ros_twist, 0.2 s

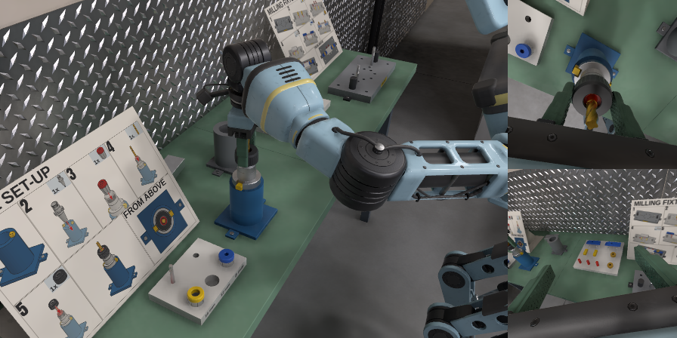R 401 -282 424, 83 38 -40, 41 -91 -1, 110. L 594 362 184, 0 0 -100, 25 -97 0, 49. Base. Camera 198 1066 739, 38 -71 -59, -88 -48 1

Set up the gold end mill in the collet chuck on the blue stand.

right_twist: {linear: {x: 0.000, y: 0.000, z: 0.000}, angular: {x: 0.00, y: 0.00, z: 0.00}}
right_gripper: {position: 0.110}
left_twist: {linear: {x: 0.000, y: 0.000, z: 0.000}, angular: {x: 0.00, y: 0.00, z: -2.01}}
left_gripper: {position: 0.040}
cmd_vel: {linear: {x: 0.000, y: 0.000}, angular: {z: 0.00}}
